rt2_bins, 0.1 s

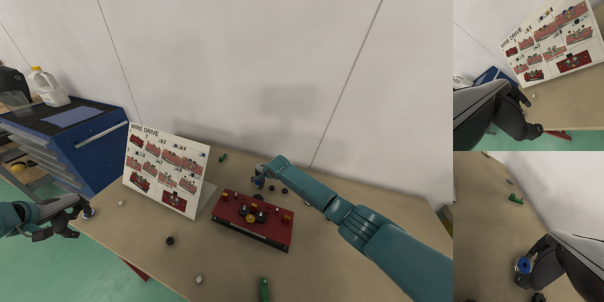R 627 -218 16, 0 0 -100, 100 0 0, 23, tips 15 20 124, 15 73 126, 7 44 74. L 409 371 163, 0 0 -100, -100 0 0, 27, tips 15 -18 124, 15 -76 126, 6 -44 74. Base. Camera 131 -9 601, 79 -9 -61, -11 -99 0

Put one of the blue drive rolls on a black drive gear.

0 128 128 128 128 128 128 237 128 134 127 129 122 126 128 128 127 128 128 128 128 128 128 184 128 128 128 128 128 128 128 128 128 128 128 128
